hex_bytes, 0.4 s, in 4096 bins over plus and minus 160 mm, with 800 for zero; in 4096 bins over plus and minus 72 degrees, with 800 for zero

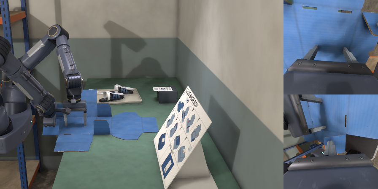R -420 659 1593, -4 71 70, 3 70 -71, 0. L -334 702 1686, 0 100 0, -100 0 -4, 85. Base. Camera 1517, 0 31 95, 100 0 0

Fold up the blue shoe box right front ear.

8028349CB800800800FFF80080080080080080039F800800800
